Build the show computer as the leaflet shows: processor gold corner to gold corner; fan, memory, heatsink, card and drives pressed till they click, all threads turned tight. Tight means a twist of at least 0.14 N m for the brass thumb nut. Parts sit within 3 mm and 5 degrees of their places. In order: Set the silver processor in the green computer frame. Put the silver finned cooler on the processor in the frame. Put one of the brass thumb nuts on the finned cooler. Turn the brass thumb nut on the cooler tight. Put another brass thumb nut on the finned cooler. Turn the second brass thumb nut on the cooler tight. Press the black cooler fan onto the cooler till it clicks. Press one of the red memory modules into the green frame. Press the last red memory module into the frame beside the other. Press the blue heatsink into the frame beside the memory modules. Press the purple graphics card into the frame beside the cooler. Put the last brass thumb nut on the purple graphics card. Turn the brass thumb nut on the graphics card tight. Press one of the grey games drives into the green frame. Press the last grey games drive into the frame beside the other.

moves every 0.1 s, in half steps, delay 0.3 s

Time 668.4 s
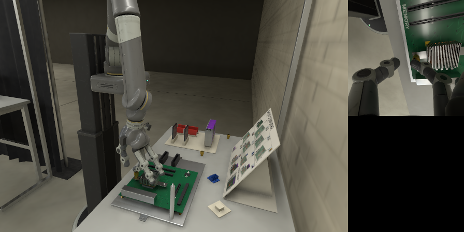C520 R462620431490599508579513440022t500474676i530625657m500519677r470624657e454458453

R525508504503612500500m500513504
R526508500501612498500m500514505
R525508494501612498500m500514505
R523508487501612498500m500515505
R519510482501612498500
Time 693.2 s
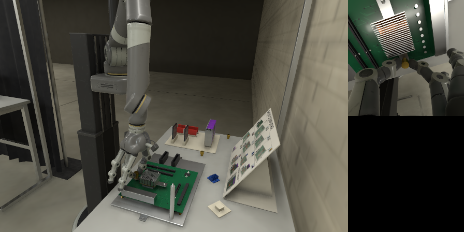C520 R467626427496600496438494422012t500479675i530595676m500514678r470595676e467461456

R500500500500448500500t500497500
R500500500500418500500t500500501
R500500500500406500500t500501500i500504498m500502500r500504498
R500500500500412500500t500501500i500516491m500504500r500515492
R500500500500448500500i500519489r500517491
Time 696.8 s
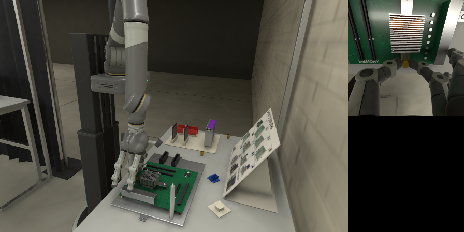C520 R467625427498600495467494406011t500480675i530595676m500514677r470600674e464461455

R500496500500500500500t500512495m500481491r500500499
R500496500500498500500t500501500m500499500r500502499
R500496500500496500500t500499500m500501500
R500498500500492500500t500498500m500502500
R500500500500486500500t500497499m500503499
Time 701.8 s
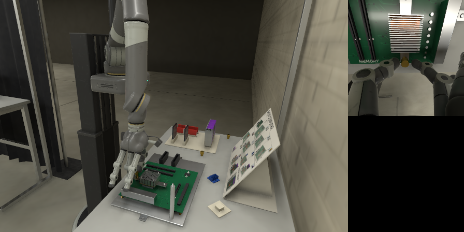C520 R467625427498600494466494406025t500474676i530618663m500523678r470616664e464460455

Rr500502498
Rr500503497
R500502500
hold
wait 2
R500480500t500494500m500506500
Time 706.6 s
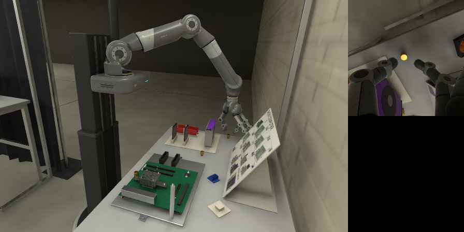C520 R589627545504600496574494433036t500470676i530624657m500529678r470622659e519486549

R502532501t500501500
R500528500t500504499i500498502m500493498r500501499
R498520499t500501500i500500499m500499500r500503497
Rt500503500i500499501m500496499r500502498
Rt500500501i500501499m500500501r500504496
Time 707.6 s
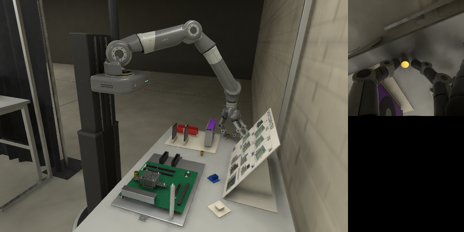C520 R589636546504600496574494433023t500475675i530622659m500521677r470620661e521492549

Rt500505500i500503497m500495500
Rt500505500m500495500
Rt500501500m500498500
Rt500503498i500502498m500494497r500500499
Rt500506497i500498501m500490495r500496503
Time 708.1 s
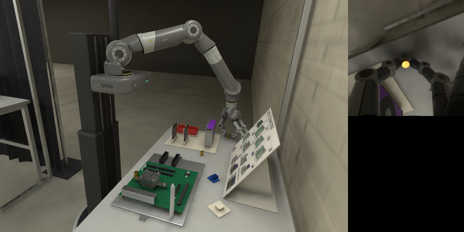C520 R589636546504600496574494433016t500478676i530621660m500517678r470623658e521492549

Ri500494505r500492506
R500500500t500507498i500493505m500490497r500493506
Ri500495504r500495503
Ri500496503r500498501
Ri500494504m500490496r500497502
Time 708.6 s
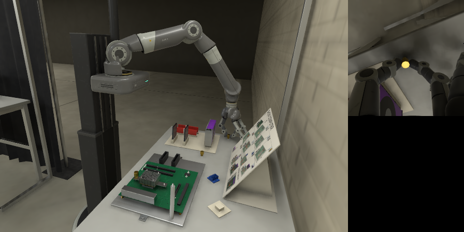C520 R589636546504600496574494433013t500479676i530616665m500516677r470615665e521492549

R500496500i500497502r500493504
R498480499
R498456496i500498501
R495428491500496500500r500495502
R486410482502490501500
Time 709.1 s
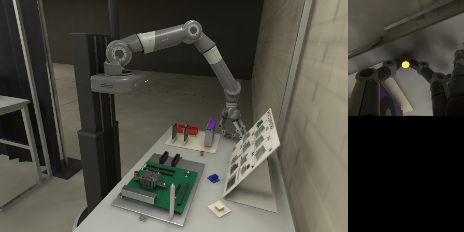C520 R589636546504600496574494433013t500479676i530607671m500515678r470607670e521492549

R472402461500480503500i500497501r500495502
R458406440500470503500i500497502r500495502
R446420426500462503500i500496502
R440436418499458504500i500496502
R434450411499454504500i500498501
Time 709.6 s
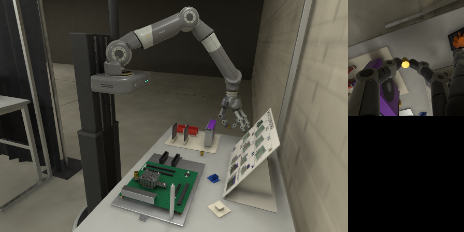C520 R586616541505600497579494439013t500479676i530604672m500515678r470598674e515475544

R434462409501452506500i500498501
R432472405501452506500
R431478403500452503500
R429484405500450503500
R431490406500450503500
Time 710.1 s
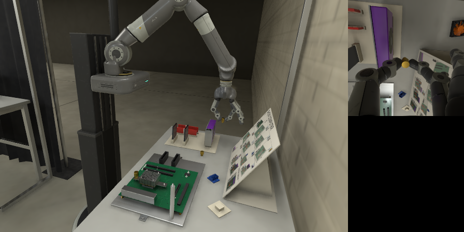C520 R569599519504600498597496476013t500479676i530600674m500515678r470595676e503454526

R432496405500452503500
R431498403500452503500
R431502403502450501500
R432504405502450501500
R431510403502452501500
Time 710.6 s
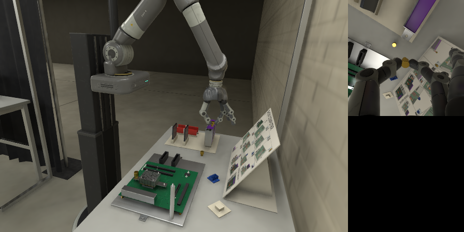C520 R550595492503600500597497524013t500479676i530599675m500515678r470595676e491446505

R432512405502452501500
R431516406502452501500
R431518406500452500500
R431522406500452500500
R433526407500452500500
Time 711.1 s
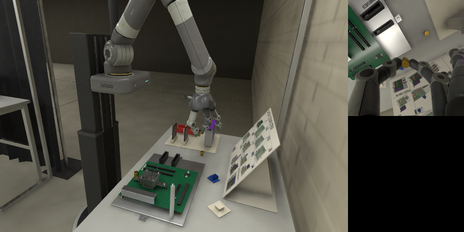C520 R530597466502600503575497566013t500479676i530599675m500515678r470595676e478445484

R433530407500452500500
R434534409501452498500
R436540413501456498500
R441544419501460498500e461544442
R453546433501466498500
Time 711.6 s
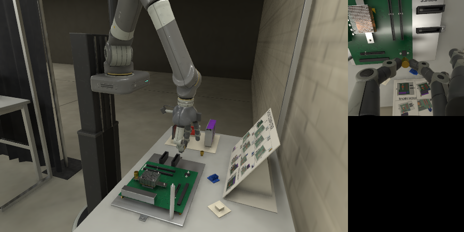C520 R511604440500600504537496593013t500479676i530599675m500515678r470595676e465451465

R465544450498474499500
R478540470498484499500
R490532487500492500500
R496518495
R501504498497500500500
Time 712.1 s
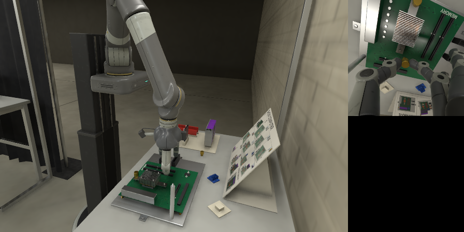C520 R496616420500600506502494600013t500479676i530599675m500515678r470595676e454464449

hold
R499498502
R499500502500500500500
R500500500
R500500500
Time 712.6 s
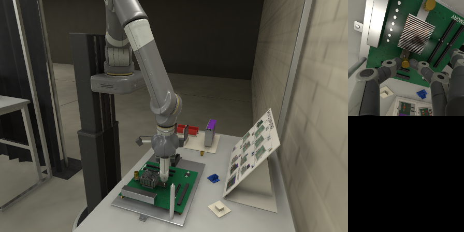C520 R495620418500600506498494600013t500479676i530599675m500515678r470595676e454467447

R500504500504500495500
R500510500508500493500
R498514499506500495500
R501514498502500497500
R502512501
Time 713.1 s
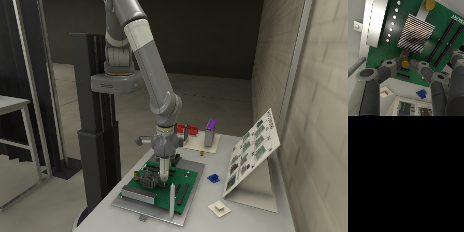C520 R495621419501600507498493600013t500479676i530599675m500515678r470595676e453468446

R499510502
R498508499
R500508500500502500500
R500504500500514500500t500507497i500499500m500491497
R499500502500528500500
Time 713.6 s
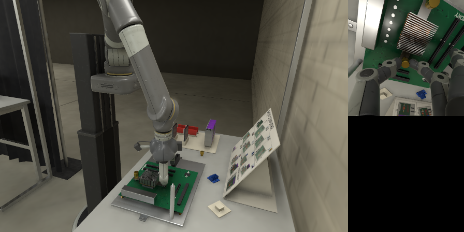C520 R495624418504599509498491600013t500479676i530599675m500515678r470595676e451471443

R499502502500536500500i500498500
R499502502500536500500i500497501
R499500502500536500500
R499500502500536500500
R499500502500536500500
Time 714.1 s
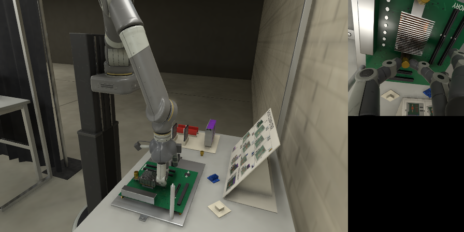C520 R495625418505599509516491598013t500480675i530597675m500516678r470595676e452471443

R499500502500536500500
R499500502500536500500
R499500502500534500500
R499500502500520500500
R499500502500506500500
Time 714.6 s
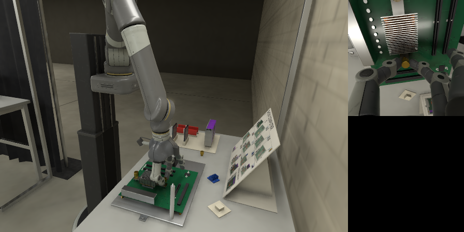C520 R495625418508599506549491587013t500480675i530595676m500516678r470595676e454469445

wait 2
Rt500504499m500495499
Rt500501500m500499500
Rt500498500m500501500
Rt500497500m500503500
Rt500496500m500504500
Rt500496500m500504500
R501500498t500498500i500510495m500505500r500510495
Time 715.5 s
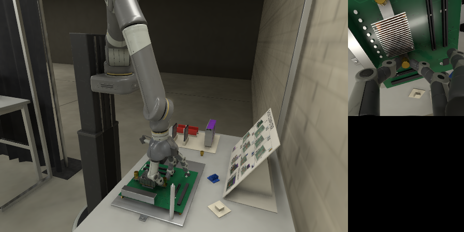C520 R495625418509599505562490578015t500479676i530595676m500517678r470595676e455468446

Ri500517491r500517491
Ri500517490r500517490
Ri500516489r500516489
Ri500514490r500513490
Ri500510492r500510493
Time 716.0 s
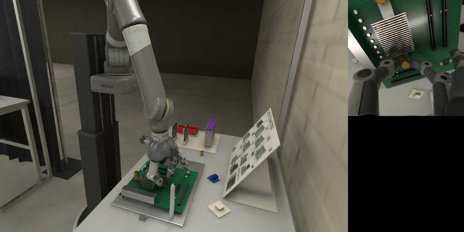C520 R495625418509599505562490578025t500475676i530604672m500523678r470603672e455469446

Ri500506495r500506495
Rr500503497
hold
hold
R500492500
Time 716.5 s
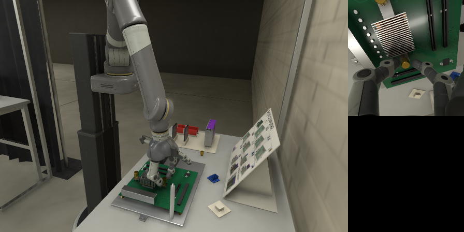C520 R495625418509599505562490578026t500475676i530623658m500524678r470623658e455469446

R500480500
R500472500498500506500
R502472501493500515500
R501476498489494517500
R501486493487484513500
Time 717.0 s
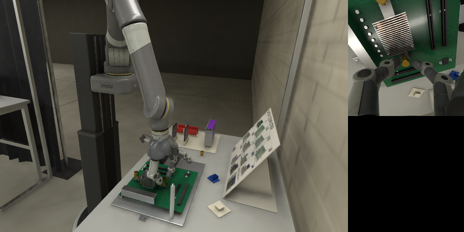C520 R495623418509599505562491578026t500475676i530624657m500524678r470624657e455467447

R494492485488474509500
R490494480487466507500
R493496479487468507500
R495498486489476507500
R501500493494464505500
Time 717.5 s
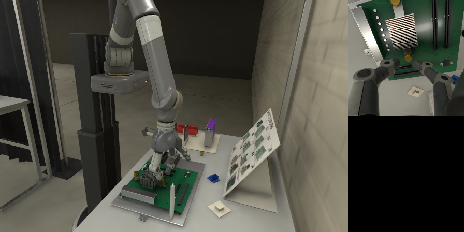C520 R494618416498600496553505585026t500475676i530624657m500524678r470624657e465462455

R509502495497436500500
R515502497498418499500
R516500499500412500500
R513506503500432500500
R506516502500470497500
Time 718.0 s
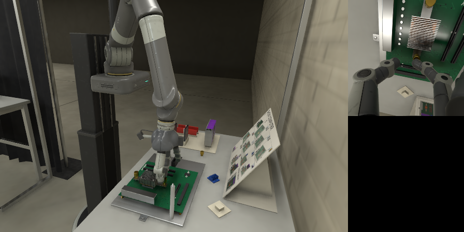C520 R494618413498599487515513598026t500475676i530624657m500524678r470624657e467461456

R497518500501518498500
R487510497500570500500
R481508498500604500500e567500531
R479506501499614502500e564502532
R478506506499614502500m500504502e555506527
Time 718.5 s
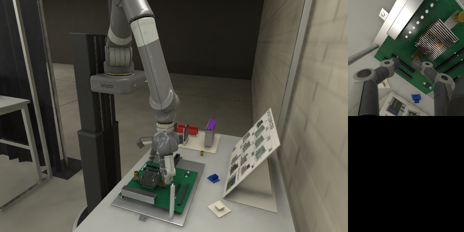C520 R497620413504599487474513596024t500475676i530624657m500522677r470624657e461463452

R479506511499614502500
R482506514500614503500m500505503
R485506519500614503500m500505503
R488506521500612503500m500506503
R494506524500612503500
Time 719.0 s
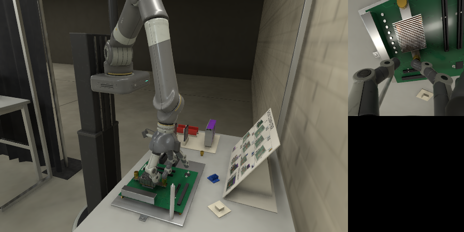C520 R491620414491599491569513572023t500475676i530624657m500521677r470624657e475463459

R500506523500614503500m500506503
R506506522500614503500m500507503
R510506520502612501500
R514506518502612501500m500508503
R516508515502612501500
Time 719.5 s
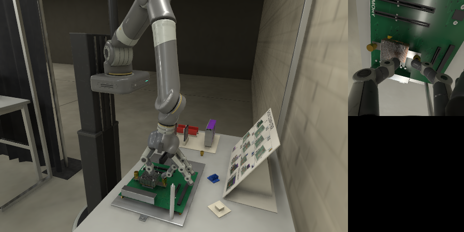C520 R490620419487599504596513474024t500475676i530624657m500522677r470624657e482465463

R520508510502614501500
R521506506502614501500m500509503
R522506502502614501500e525512514
R522508497500612500500m500510503e526514515
R521508493500612500500
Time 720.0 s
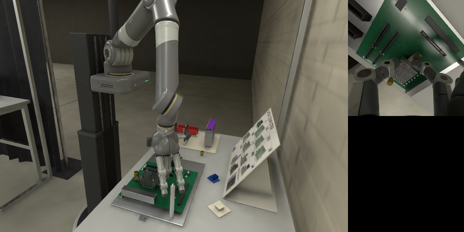C520 R494620424497599513523514404024t500475676i530624657m500521678r470624657e487467465

R517506488501614498500m500511503
R515506484501614498500
R510508480500612500500
R507508478500612500500m500511503
R502506478500610500500
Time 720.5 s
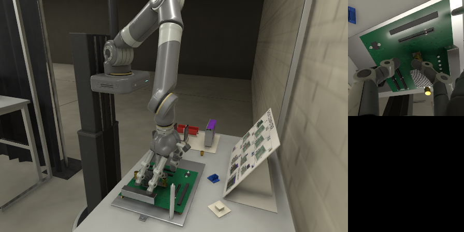C520 R499620422510599510427514433024t500475676i530624657m500522678r470624657e493469470

R497506478500606500500m500512504
R493506479500602500500
R489506484499598502500m500512504
R485508486499596502500m500512504
R483508489498592499500e546544545
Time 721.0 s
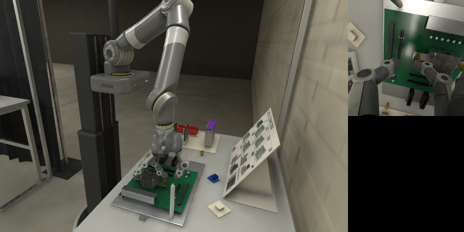C520 R501620417513599497405513530024t500475676i530624657m500522677r470624657e503473478

R483508492498588499500m500513504e551560552
R482508494499588502500e545558547
R482506497499588502500m500514504e535550540
R483508499499586502500
R487500500499560502500
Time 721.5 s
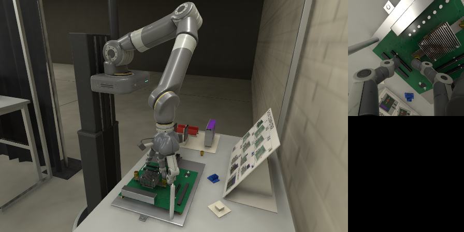C520 R497620413506599488463513592024t500475676i530624657m500522678r470624657e514483490

R493490502499524502500
R499488502
Rm500503500
Rm500492498
R500500500m500490497
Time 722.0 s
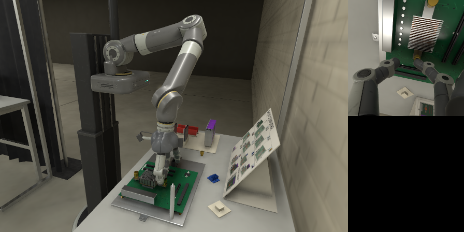C520 R494618412497599487522513597033t500475676i530624657m500531681r470624657e520491497

Rm500491497
R506500499498476499500
R513502500498440499500e472452468
R514502501500418500500m500499500e440414434
R513498503500410500500e416402415
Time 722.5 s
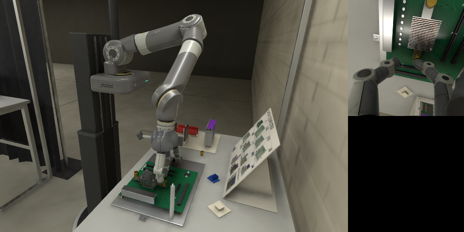C520 R494618413497599487522514597028t500475676i530624657m500526679r470624657e520491498

R516496505500408497500e422426427
R518496509501406498500e440456446
R515498514500406500500
R511500516500402500500
R507500518500398500500
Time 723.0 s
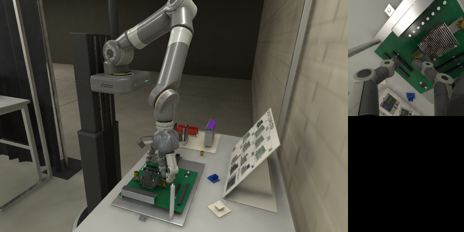C520 R498618413507599487450515586026t500475676i530624657m500524678r470624657e504472482

R504500518501394498500
R501500521503392500500
R497500520500392500500
R493500519500392500500
R488500516502392501500
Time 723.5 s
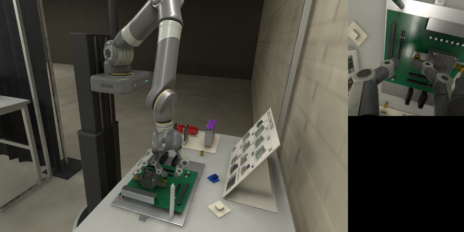C520 R501618418514599498401514507026t500475676i530624657m500524678r470624657e492466472

R485500513502394501500
R483500512502394501500
R481500508500392500500
R480500503500392500500
R478500498502394501500
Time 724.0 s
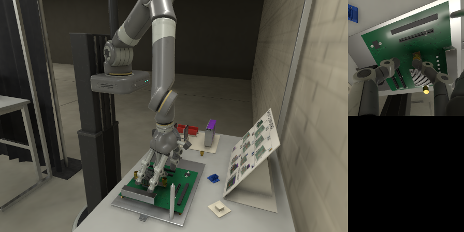C520 R498618423508599511445513418026t500475676i530624657m500524678r470624657e484464465

R481500495502394501500
R482500491500394500500
R484500488499392502500
R487500485499392502500
R492500481499394502500
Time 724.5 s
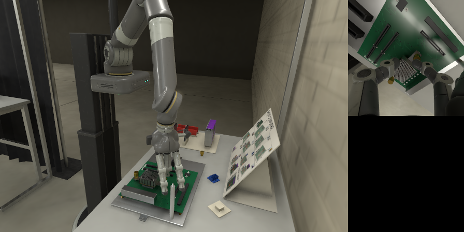C520 R493618423495599512543513411026t500475676i530624657m500524678r470624657e479464461

R493500479499394502500
R499500482499392502500
R505500481500392500500
R509500482500394500500
R511500483499394502500
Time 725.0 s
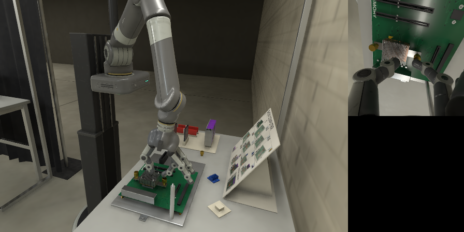C520 R489618419487599501599513493026t500475676i530624657m500524678r470624657e475463460

R514500485498394499500
R517498488498394499500
R518498493500394500500
R520500497500392500500
R516508499498422499500
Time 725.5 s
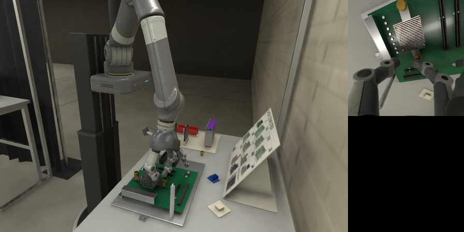C520 R492618413493599489555514582026t500475676i530624657m500524678r470624657e468462456

R506518499498468499500
R497518500500524500500
R487508500501576498500
R482506501500604500500
R479506504500612500500m500503502
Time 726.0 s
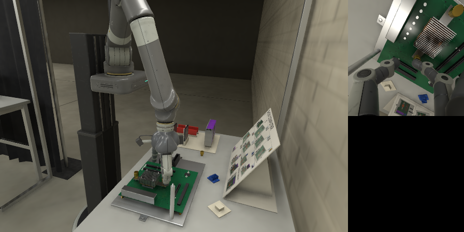C520 R496620412503599486482514597026t500475676i530624657m500524677r470624657e460463451

R480506510499614502500m500504502
R479504514499614502500m500505503
R484504518500614500500m500506503
R488506521502614501500m500506503
R493506522502612501500m500507503
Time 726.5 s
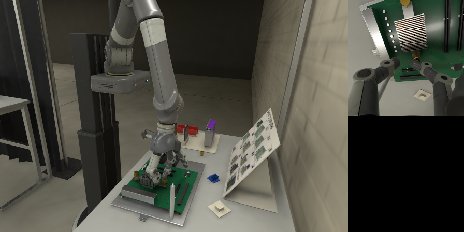C520 R492620414492599489565513575022t500475676i530624657m500520676r470624657e470463456

R499506524502612501500m500507503
R504506524502612501500m500508503
R508506522502612501500
R513506520502612501500m500509504
R518506516503614500500
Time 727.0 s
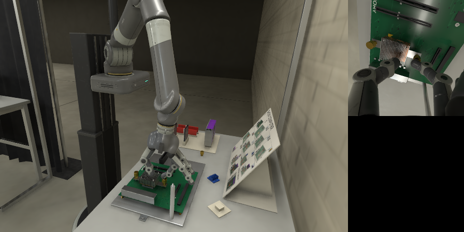C520 R489620419488599502597513480023t500475676i530624657m500521677r470624657e476464459

R520508513503614500500m500510504
R522508507503612500500m500511504
R523508503503612500500
R524508498503612500500m500512504
R522508494500612500500m500513504
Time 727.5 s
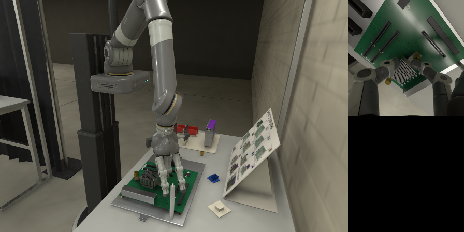C520 R493620424497599512529513405023t500475676i530624657m500521677r470624657e480465461

R521508489500612500500m500514504
R518508483501612498500
R513508480501612498500m500514504
R507508478501612498500m500515504
R503508477501614498500
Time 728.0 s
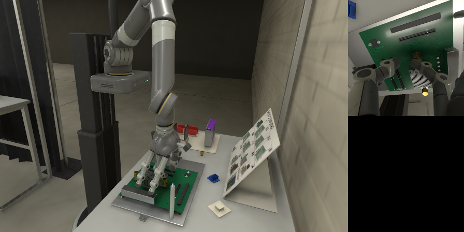C520 R499620423509599509431513428023t500475676i530624657m500521677r470624657e485466465

R498508476498612499500m500516504
R494508478500608500500
R489508481500604500500m500516504
R485510483500598500500m500516504
R484510488498594499500m500516504
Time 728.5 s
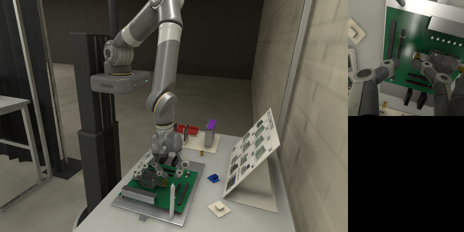C520 R501620417514599497404514525024t500475676i530624657m500522677r470624657e494468472

R482508491497592500500m500517504
R481510495499592502500e556552551
R481510498500590500500e575584570
R482510501500586500500m500517505e572596573
R486508502499580502500m500517505e547574554
